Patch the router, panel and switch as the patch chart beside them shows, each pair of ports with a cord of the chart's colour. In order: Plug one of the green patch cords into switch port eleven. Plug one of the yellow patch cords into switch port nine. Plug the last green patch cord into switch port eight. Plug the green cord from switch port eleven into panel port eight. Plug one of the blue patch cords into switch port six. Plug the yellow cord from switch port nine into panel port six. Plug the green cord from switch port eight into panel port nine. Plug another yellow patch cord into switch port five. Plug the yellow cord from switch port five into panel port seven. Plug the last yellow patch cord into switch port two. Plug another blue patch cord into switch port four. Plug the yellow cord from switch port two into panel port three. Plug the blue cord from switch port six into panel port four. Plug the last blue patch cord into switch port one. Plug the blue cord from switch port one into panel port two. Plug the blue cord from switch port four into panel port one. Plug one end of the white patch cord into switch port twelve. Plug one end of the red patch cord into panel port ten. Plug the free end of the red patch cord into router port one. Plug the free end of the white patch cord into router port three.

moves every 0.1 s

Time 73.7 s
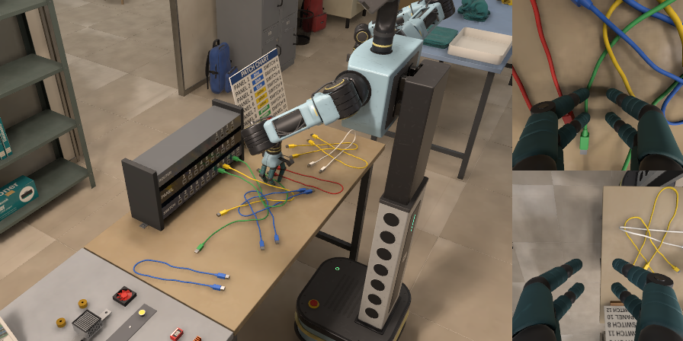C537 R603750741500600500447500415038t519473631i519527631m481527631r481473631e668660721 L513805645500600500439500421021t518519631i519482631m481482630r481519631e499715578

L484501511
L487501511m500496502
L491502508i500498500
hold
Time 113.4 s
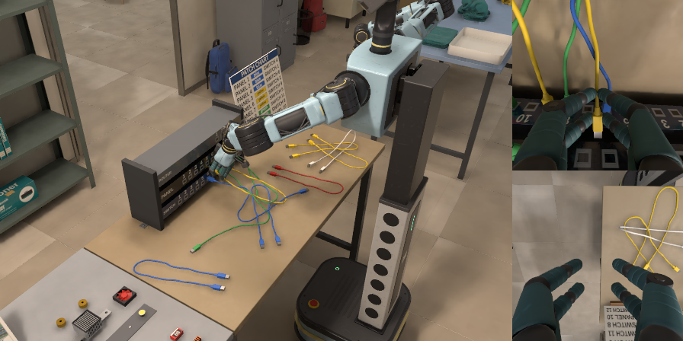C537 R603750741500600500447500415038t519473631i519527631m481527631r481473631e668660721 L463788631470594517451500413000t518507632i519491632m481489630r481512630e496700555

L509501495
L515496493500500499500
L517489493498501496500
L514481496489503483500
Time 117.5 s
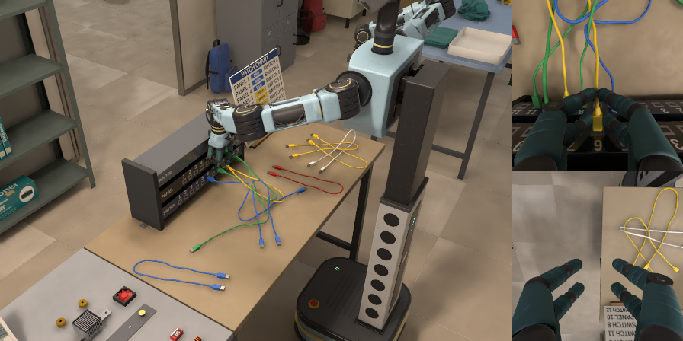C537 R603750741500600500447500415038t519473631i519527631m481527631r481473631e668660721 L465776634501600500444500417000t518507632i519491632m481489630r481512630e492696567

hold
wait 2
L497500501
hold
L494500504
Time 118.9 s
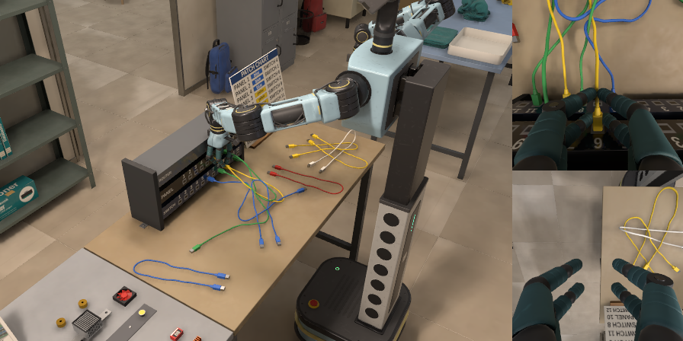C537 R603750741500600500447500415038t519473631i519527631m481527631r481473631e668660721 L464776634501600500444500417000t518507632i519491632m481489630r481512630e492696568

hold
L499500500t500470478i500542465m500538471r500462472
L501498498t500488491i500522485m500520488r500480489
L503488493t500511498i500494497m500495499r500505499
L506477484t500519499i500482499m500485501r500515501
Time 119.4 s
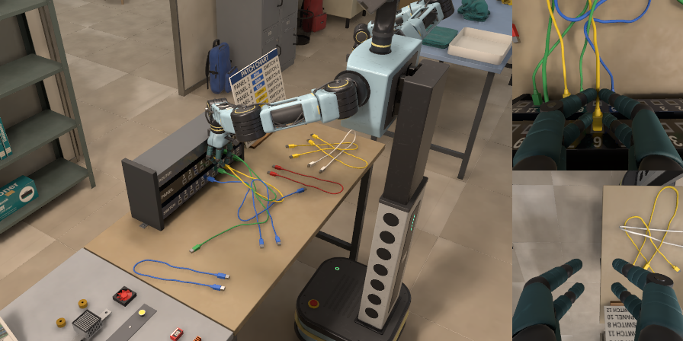C537 R603750742500600499447500415038t519473631i519527631m481527631r481473631e668660721 L464776634500600500444500417001t518509631i519491630m481487630r481513630e492696566

L512473464t500522500i500478500m500483501r500517501
L519479445t500514500i500483501m500485500
L521495432500497500500t500505500i500493500m500494500r500506500
L518510428500491500500t500499500i500499500m500499500r500501500
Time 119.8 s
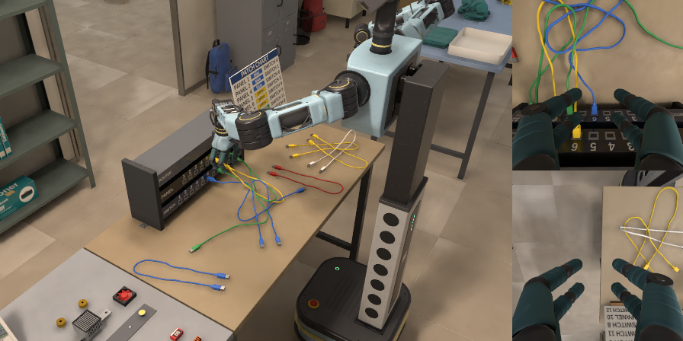C537 R603750741500600500447500415038t519473631i519527631m481527631r481473631e668659721 L470769615499600501445500416040t518528631i519472631m481471631r481528631e496691549

L504522429500476499500
L489528431500461499500
L478530433500450499500m500501500e518496473
L475531433500446499500
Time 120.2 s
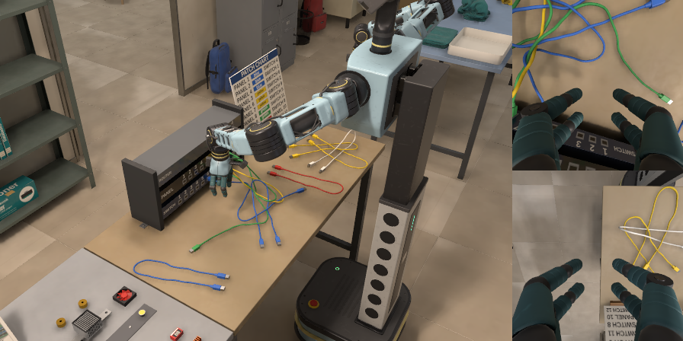C537 R603750741500600500447500415038t519473631i519527631m481527631r481473631e668660721 L466779592500600501488501401038t518527631i519473631m481472631r481527631e504690534

L474532433499444500500
L474533434499444500500
L474533436499448500500
L475532439500454501500
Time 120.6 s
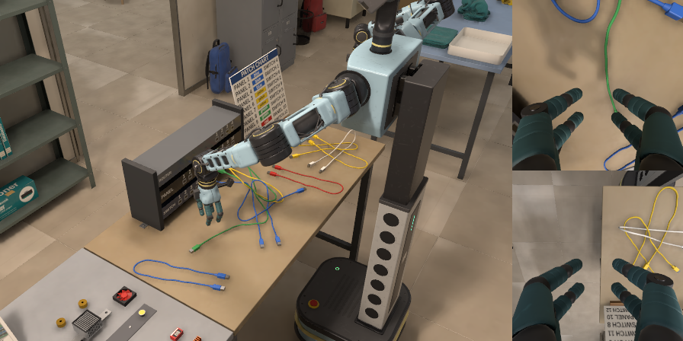C537 R603750741500600500447500415038t519473631i519527631m481527631r481473631e668660721 L457790569501600500551500414038t518527631i519473631m481473631r481527631e507691531

L480529450500469501500
L485523464500484501500
L492515481
L497506492499499501500
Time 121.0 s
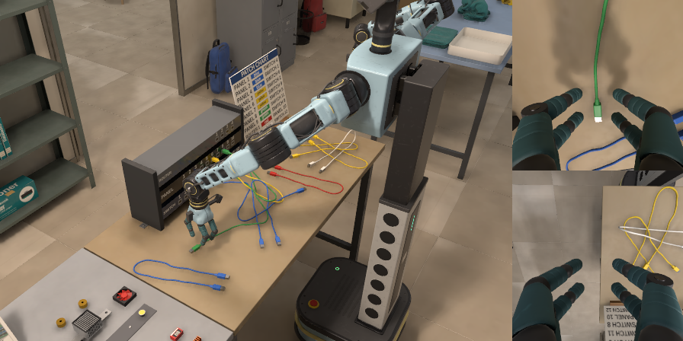C537 R603750741500600500447500415038t519473631i519527631m481527631r481473631e668660721 L452798558501600501568500426038t518527631i519473631m481473631r481527631e507695532

hold
L501499500
hold
L500501500t500496500i500504500m500505500r500496500
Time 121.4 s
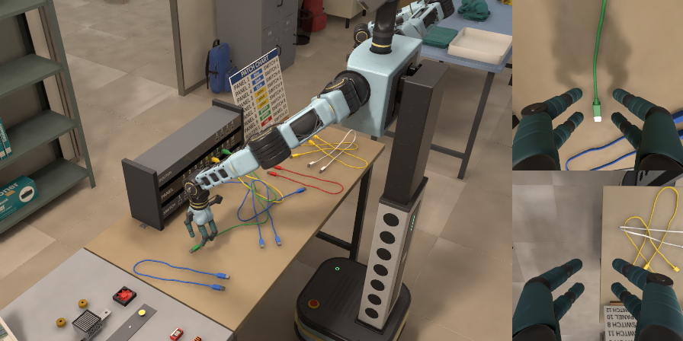C537 R603750741500600500447500415038t519473631i519527631m481527631r481473631e668660721 L452798557500600500568500427038t518527631i519473631m481473631r481527631e507695532

L499508500500496500500
L498515500500493500500t500496500i500504500r500496500
L499518500500493500500t500496500i500504500m500505500r500496500
L500517500t500496500i500504500m500504500r500496500
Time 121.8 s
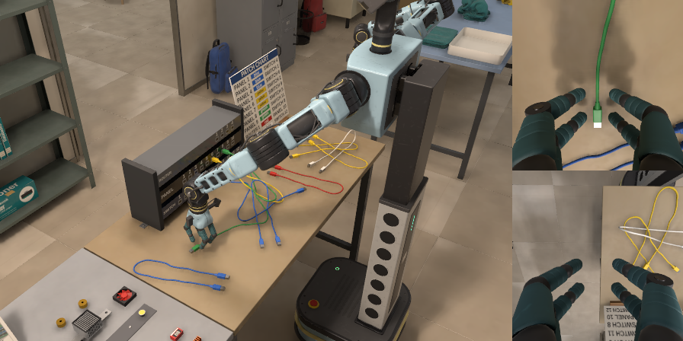C537 R603750741500600500447500415038t519473631i519527631m481527631r481473631e668660721 L451803557500600500573500431028t518522631i519477631m481478631r481522631e505697535

L500512500t500496500i500504500m500504500r500496500
Lt500496500i500504500m500504500r500496500
L501502499t500496500i500504500m500504500r500496500
Lt500496500i500504500m500504500r500496500
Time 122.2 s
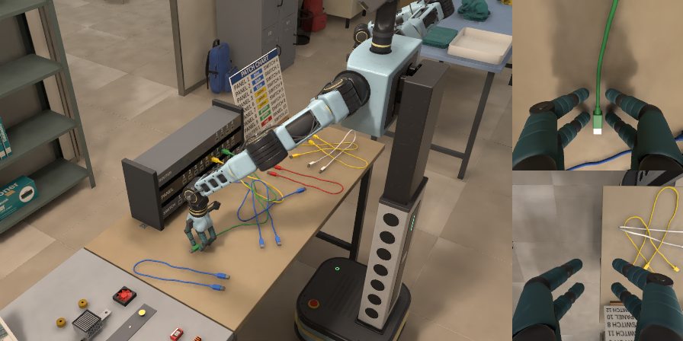C537 R603750741500600500447500415038t519473631i519527631m481527631r481473631e668660721 L451806557500600500573500432019t518517631i519482631m481483631r481518631e505699537

L501500500t500496500i500504500m500504500r500496500
Lt500496500i500504500m500504500r500496500
Lt500496500i500504500m500504500r500496500
Lt500496500i500501500m500504500r500501500
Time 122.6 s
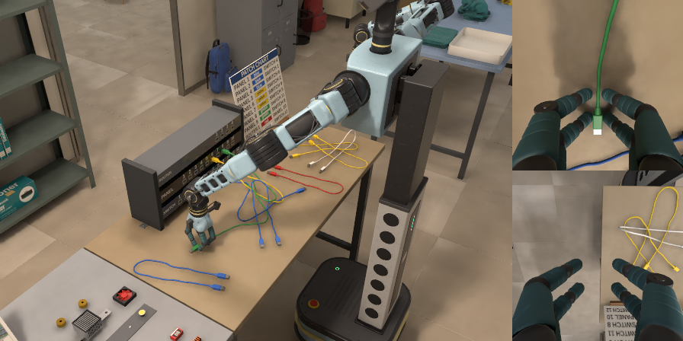C537 R603750741500600500447500415038t519473631i519527631m481527631r481473631e668660721 L451806557500600500573500432010t518512631i519486631m481486631r481515631e505699537

Lt500496500i500498500m500499500
Lt500496500m500499500r500501500
Lt500496500
Lt500496500
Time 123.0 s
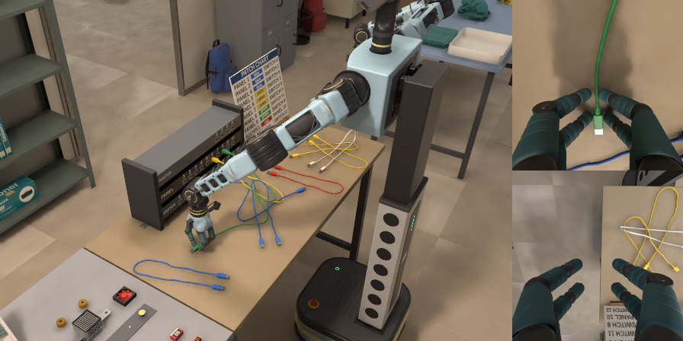C537 R603750741500600500447500415038t519473631i519527631m481527631r481473631e668660721 L451806557500600500573500432007t518507631i519484631m481486631r481516631e505699537

Lt500496500
Lt500496500
Lt500496500i500499500
Lt500496500
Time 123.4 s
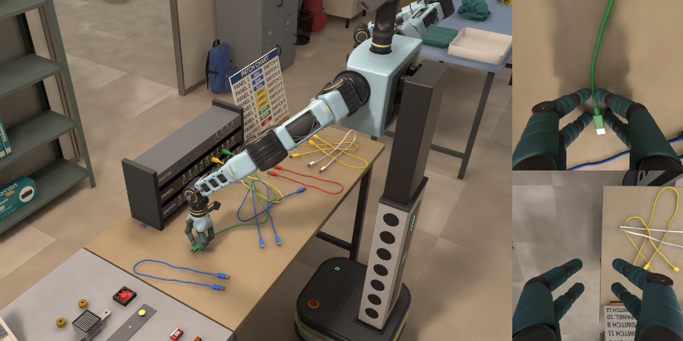C537 R603750741500600500447500415038t519473631i519527631m481527631r481473631e668660721 L451806557500600500573500432003t518503631i519484631m481486631r481516631e505699537

Lt500493496i500511496m500512495r500488495
Lt501483489i500530485m500530484r500470484
Lt501474480i500542471m500542469r500458470
Lt501472478i500543468m500543466r500458468
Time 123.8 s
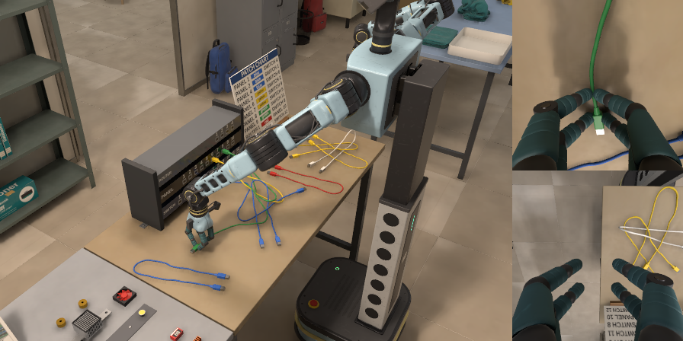C537 R603750741500600500447500415038t519473631i519527631m481527631r481473631e668660721 L451806557500600500573500432000t518502630i519486630m481489630r481512630e505699537

hold
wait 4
L501498500
L503490503
L506478509
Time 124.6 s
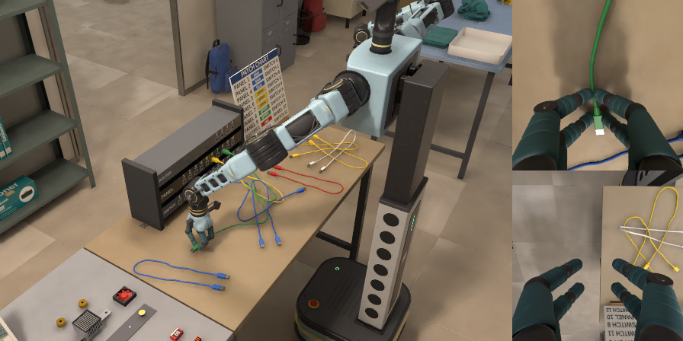C537 R603750741500600500447500415038t519473631i519527631m481527631r481473631e668660721 L451805558500600500573500431000t518502630i519487630m481489630r481512630e505699536

L513467522500505500500
L520461537500513500500
L527461550500524500500e503483491
L530462557500533500500e499486497
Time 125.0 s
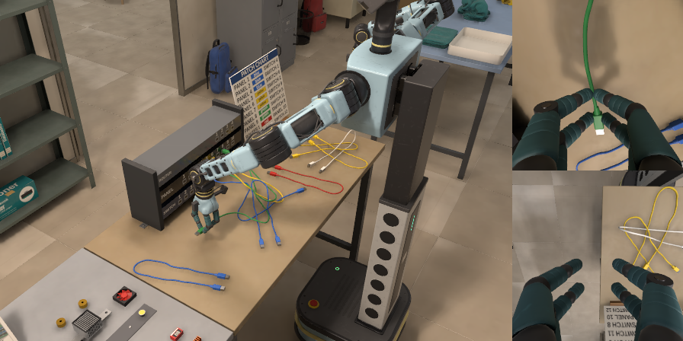C537 R603750741500600500447500415038t519473631i519527631m481527631r481473631e668660721 L457793568499600500563500423000t518502630i519487630m481489630r481512630e507693531

L532464560500540499500
L532466561500542499500
L532468562500543499500
L533470562501543499500
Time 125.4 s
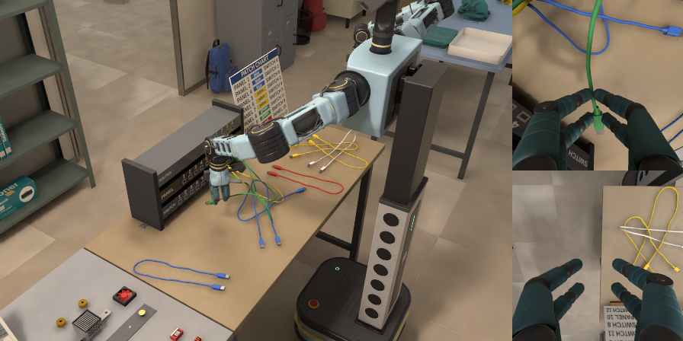C537 R603750741500600500447500415038t519473631i519527631m481527631r481473631e668660721 L467781589499600500520500402000t518502630i519487630m481489630r481512630e505690533

L534475563501543499500
L534479565500543499500
L534484566500543499500e477502541
L533486567500542500500
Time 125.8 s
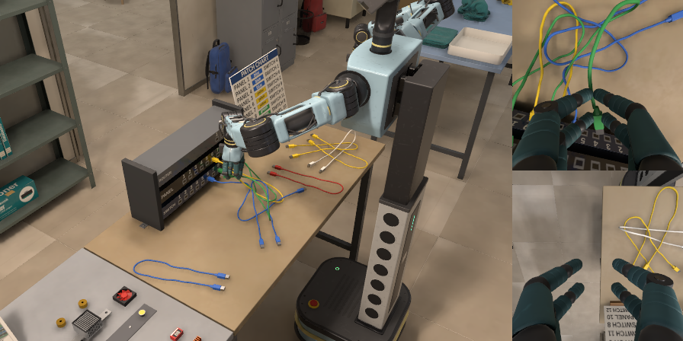C537 R603750741500600500447500415038t519473631i519527631m481527631r481473631e668660721 L479773612500600500469500405000t518502630i519487630m481489630r481512630e499691543

L528488568500534500500
L521490569500524500500
L507495569501514500500
L495501567
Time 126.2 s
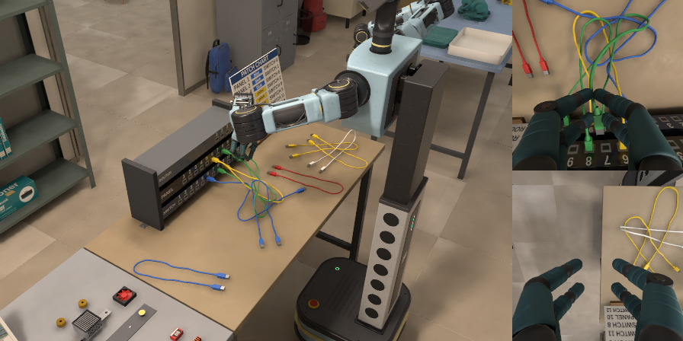C537 R603750741500600500447500415038t519473631i519527631m481527631r481473631e668660721 L486770636500600499439499421000t518502630i519487630m481489630r481512630e492693563

L489510554
L489517538
L493516519
hold
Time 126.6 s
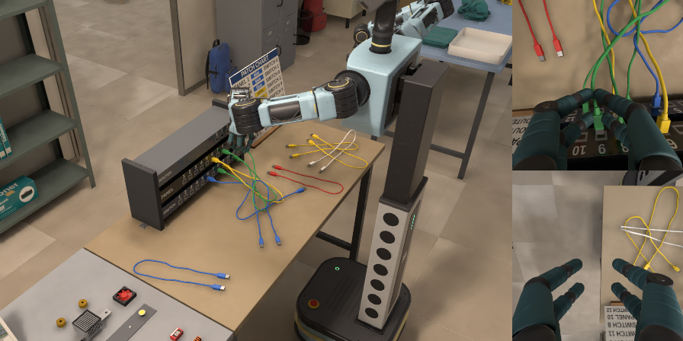C537 R603750742500600500447500415038t519473631i519527631m481527631r481473631e668659721 L483774652500600500437500422000t518502630i519487630m481489630r481512630e492697579

hold
L499501498
hold
L500500499
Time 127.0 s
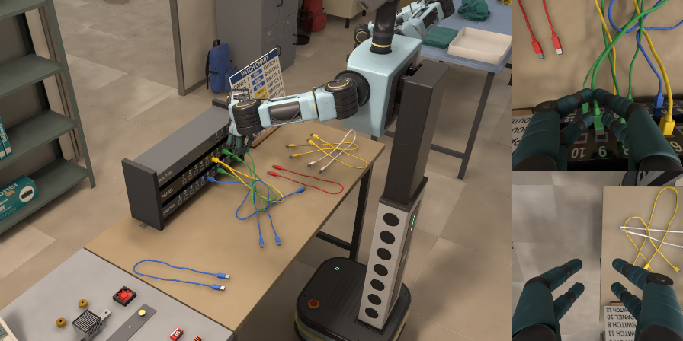C537 R603750741500600500447500415038t519473631i519527631m481527631r481473631e668659721 L482775652500600500437500422000t518502630i519487630m481489630r481512630e492697579

hold
hold
L498499499
L496500500
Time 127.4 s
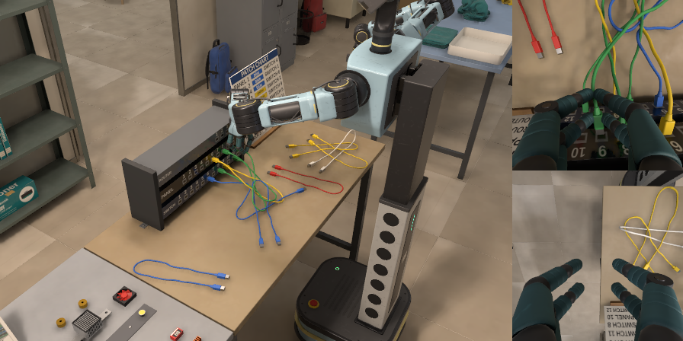C537 R603750741500600500447500415038t519473631i519527631m481527631r481473631e668660721 L482775652500600500438500422000t518502630i519487630m481489630r481512630e492697579

L494500502
L493500503
L491499505
L490499505
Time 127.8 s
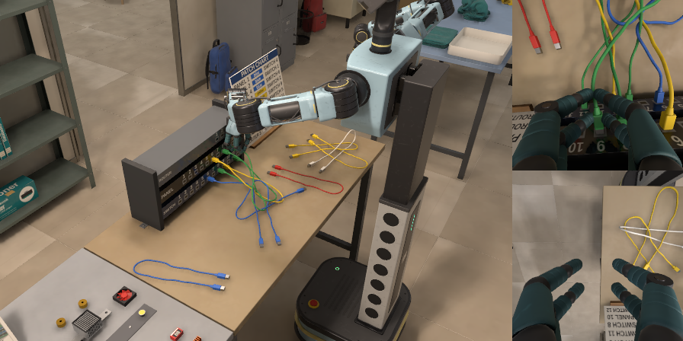C537 R603750741500600500447500415038t519473631i519527631m481527631r481473631e668660721 L479775654500600500438500422000t518502630i519487630m481489630r481512630e492698581

L489499506
L489499506
L490500505
hold
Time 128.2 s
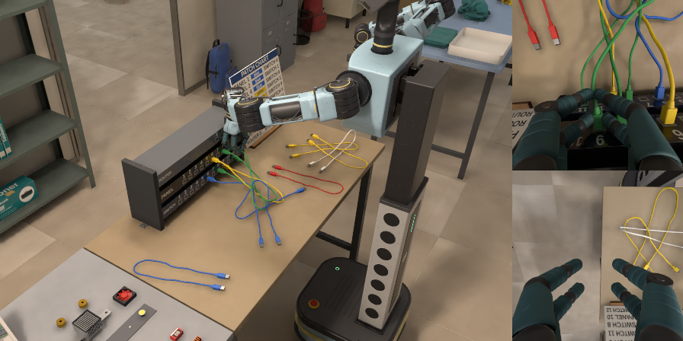C537 R603750741500600500447500415038t519473631i519527631m481527631r481473631e668660721 L478775655500600500437500422000t518502630i519487630m481489630r481512630e493698583

L496500501e499496502
L498500500
hold
L498499500
